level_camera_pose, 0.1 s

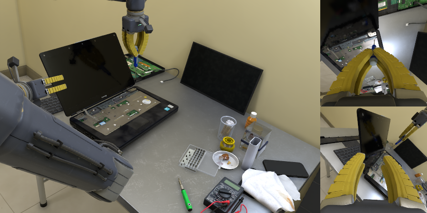R -299 506 867, 27 28 92, 89 -44 -13, 47. L -47 475 1122, 7 100 3, 75 -7 65, 0. Camera 1428, 6 54 84, 99 -11 0
R425626467527528592589456487047 L488619531507600503575493565000

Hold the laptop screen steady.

R418628472533529590587454483046 L488623535505600504579494562000
